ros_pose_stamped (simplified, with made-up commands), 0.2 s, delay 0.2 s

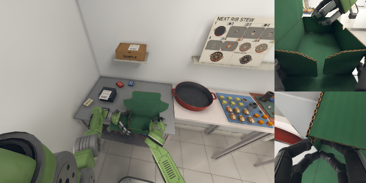R 502 -65 69, 79 -12 -60, -6 96 -28, 4, tips 19 -12 144, 18 8 142, -18 3 146, -18 -6 144. L 481 119 32, 3 -97 -25, -100 -3 1, 126, tips 18 86 139, 18 -88 138, -18 -86 139, -18 86 139. Base. Camera 108 15 750, 68 12 -72, 18 -98 0
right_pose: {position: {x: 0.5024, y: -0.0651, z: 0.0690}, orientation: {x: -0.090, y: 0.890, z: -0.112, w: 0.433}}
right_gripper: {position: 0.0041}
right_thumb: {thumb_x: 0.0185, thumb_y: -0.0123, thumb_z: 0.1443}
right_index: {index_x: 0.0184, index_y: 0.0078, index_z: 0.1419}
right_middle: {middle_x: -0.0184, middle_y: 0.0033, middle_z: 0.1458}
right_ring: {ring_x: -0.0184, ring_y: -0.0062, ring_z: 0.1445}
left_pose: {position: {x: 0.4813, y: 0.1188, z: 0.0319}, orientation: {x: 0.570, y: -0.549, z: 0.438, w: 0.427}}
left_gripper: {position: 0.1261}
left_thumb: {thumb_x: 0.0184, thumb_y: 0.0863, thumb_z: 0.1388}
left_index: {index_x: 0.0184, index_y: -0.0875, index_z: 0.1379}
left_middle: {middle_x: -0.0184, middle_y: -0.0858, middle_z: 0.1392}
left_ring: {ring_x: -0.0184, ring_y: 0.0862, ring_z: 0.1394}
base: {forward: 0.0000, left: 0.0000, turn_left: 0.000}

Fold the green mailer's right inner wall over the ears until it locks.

right_pose: {position: {x: 0.5012, y: -0.0656, z: 0.0483}, orientation: {x: -0.089, y: 0.895, z: -0.110, w: 0.423}}
right_gripper: {position: 0.0000}
right_thumb: {thumb_x: 0.0184, thumb_y: -0.0049, thumb_z: 0.1415}
right_index: {index_x: 0.0184, index_y: 0.0080, index_z: 0.1409}
right_middle: {middle_x: -0.0184, middle_y: -0.0153, middle_z: 0.1362}
right_ring: {ring_x: -0.0184, ring_y: 0.0089, ring_z: 0.1375}
left_pose: {position: {x: 0.4820, y: 0.1186, z: 0.0317}, orientation: {x: 0.569, y: -0.550, z: 0.437, w: 0.427}}
left_thumb: {thumb_x: 0.0184, thumb_y: 0.0907, thumb_z: 0.1360}
left_index: {index_x: 0.0184, index_y: -0.0918, index_z: 0.1354}
left_middle: {middle_x: -0.0184, middle_y: -0.0904, middle_z: 0.1355}
left_ring: {ring_x: -0.0184, ring_y: 0.0899, ring_z: 0.1356}
base: {forward: 0.0000, left: -0.0001, turn_left: 0.000}
